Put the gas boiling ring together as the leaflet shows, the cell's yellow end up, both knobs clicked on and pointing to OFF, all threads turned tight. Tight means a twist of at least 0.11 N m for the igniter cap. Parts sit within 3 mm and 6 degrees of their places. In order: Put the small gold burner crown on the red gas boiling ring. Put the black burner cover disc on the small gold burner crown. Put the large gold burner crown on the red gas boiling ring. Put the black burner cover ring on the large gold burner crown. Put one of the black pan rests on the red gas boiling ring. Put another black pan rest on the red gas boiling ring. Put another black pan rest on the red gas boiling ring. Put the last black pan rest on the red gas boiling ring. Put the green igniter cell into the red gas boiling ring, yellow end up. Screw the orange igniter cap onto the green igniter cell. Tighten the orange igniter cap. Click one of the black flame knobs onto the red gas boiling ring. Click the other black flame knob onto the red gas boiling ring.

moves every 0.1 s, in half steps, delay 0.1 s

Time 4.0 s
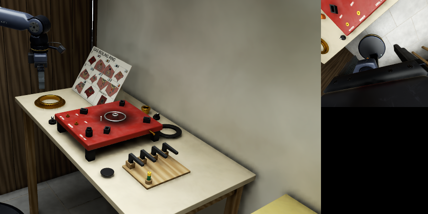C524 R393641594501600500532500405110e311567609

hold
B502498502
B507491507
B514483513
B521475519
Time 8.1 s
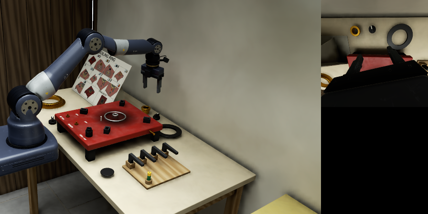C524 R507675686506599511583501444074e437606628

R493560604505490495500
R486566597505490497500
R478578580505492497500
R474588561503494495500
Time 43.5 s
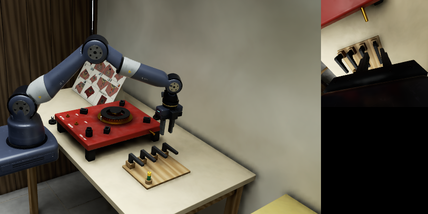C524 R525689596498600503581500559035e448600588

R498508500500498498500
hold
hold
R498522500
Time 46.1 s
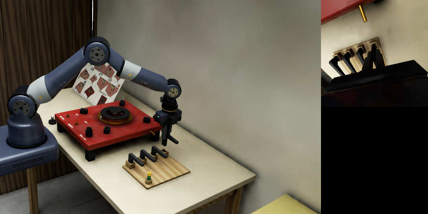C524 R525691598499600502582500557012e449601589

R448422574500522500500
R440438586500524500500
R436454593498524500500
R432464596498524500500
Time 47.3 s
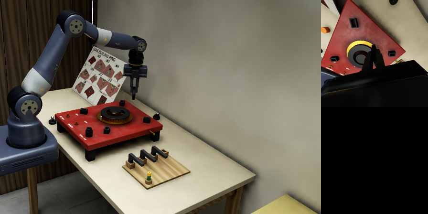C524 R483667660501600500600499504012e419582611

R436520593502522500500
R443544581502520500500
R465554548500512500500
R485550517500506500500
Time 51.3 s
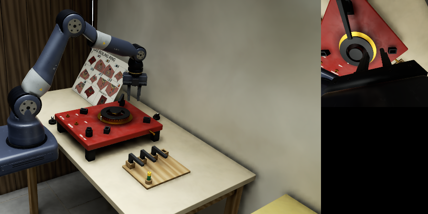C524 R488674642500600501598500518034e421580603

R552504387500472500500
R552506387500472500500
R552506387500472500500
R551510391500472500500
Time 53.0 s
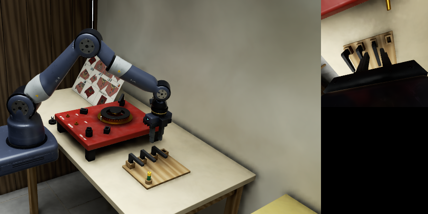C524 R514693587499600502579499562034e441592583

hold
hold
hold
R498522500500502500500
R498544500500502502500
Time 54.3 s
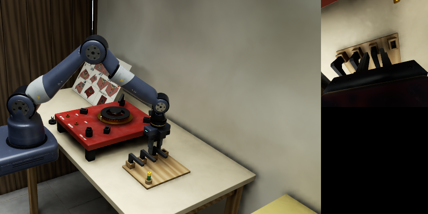C524 R514707587498600502579500561034e447598584

hold
hold
hold
hold
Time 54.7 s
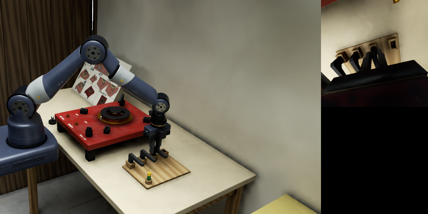C524 R514707587498600502579500561013e447598584

hold
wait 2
R498484500
R498464500500504500500
R497436507498522500500
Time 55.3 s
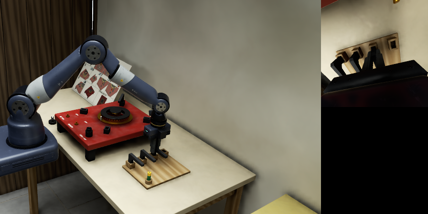C524 R514706587498600502579500561012e447598584

R495418517498544500500
R491418537498566500500
R486430552498582500500
R484444563498590500500
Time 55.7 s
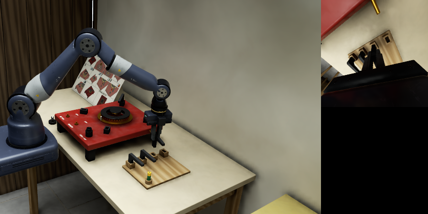C524 R513691591498600502594501534012e440591586

R483454565498590500500
R483462567498592500500
R483468567498590500500
R483470567498592500500
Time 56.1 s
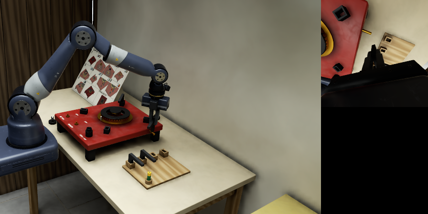C524 R510680607499600501591501458012e434586593

R481472567498592498500
R482474571498590498500
R481476575500590500500
R480486580500592500500
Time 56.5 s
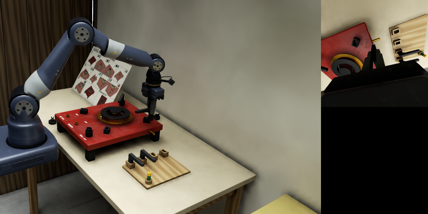C524 R507675621501600500551500414012e431585598

R480500580500588498500
R485522554500562498500
R492536522502532500500
R497526505502514500500
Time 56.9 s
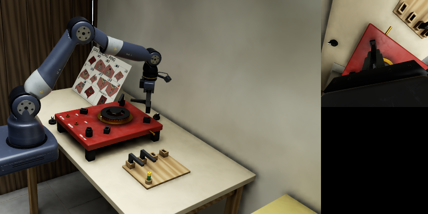C524 R503675637501600499493499400012e430587605

hold
R498498498
hold
hold
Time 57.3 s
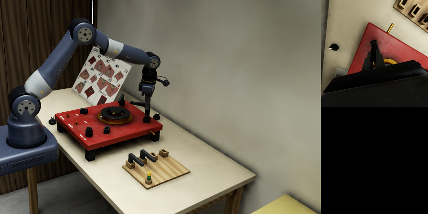C524 R503679638502600500487500401012e431587606

hold
R499498496
hold
R499496496
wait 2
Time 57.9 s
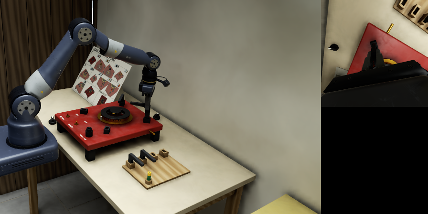C524 R503679637502600500487500401012e431587605

hold
R498502500500500502500
R498508500
R498516498
R498524498
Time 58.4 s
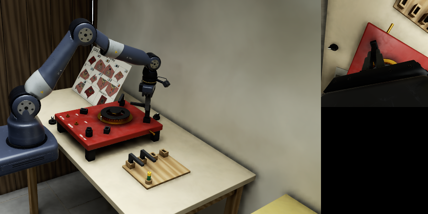C524 R503680637501600500487500401012e431588606

R498528498
R498526498
R498516498
hold
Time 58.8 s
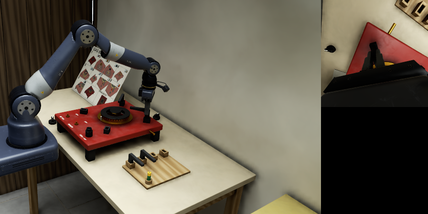C524 R503686637501600500487500401012e433590606

hold
R500500498498500500514
hold
hold
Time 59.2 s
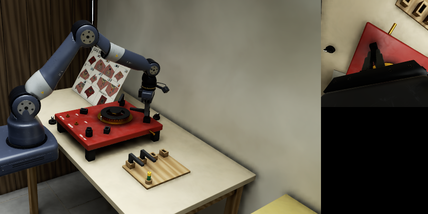C524 R503687637501600499487499401016e434590607

hold
R498498498
hold
R498484498502500500500
R500460498
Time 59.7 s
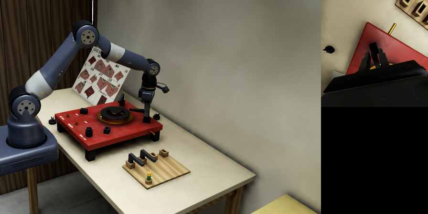C524 R503687637501600499487499401026e434590607

R499444478502508500508
R498444443500520500500
R498462411500532502500
R498490392502538502500
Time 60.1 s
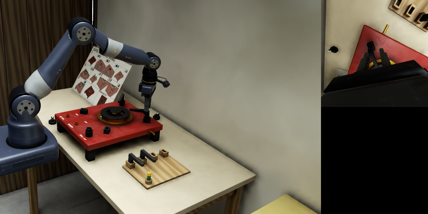C524 R503676629501600500477500403034e429584600

R498508384502542502500
R498514382500544502500
R499518386498544502500
R498522384498544502500
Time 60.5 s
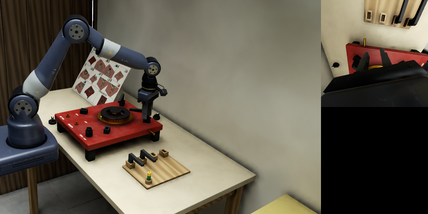C524 R503677607500600502451501413034e428582592

R497530390500540500500
R496544395500538502500
R498552421500528502500
R500554459500516500500
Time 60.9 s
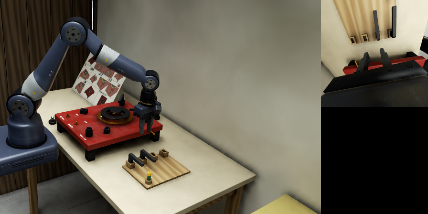C524 R502684583499600502426501432034e430583582

R500538490498508498500
R498518498
R498502500500500500500
hold
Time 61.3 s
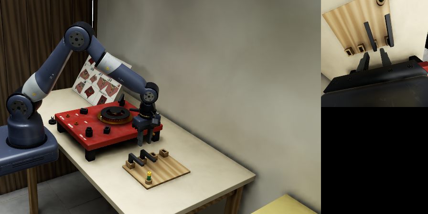C524 R502693577499600502421500439034e434586579

hold
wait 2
R498500502
hold
hold
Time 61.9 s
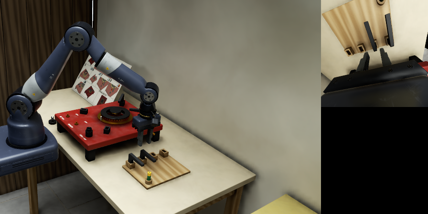C524 R502693578499600502421500439034e434586579

hold
R498522498
R498544498
R498546500
R500536500
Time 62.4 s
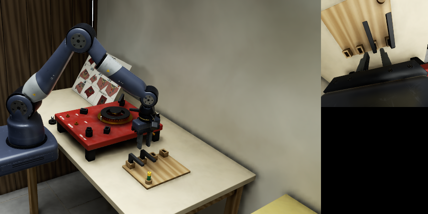C524 R502698578499600502421500439034e436588579

R498534500
R498534500
R498520500
hold
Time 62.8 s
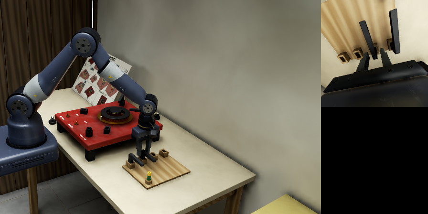C524 R502707578499600502421500439034e440591579

hold
R498498498500500500466
hold
hold
hold
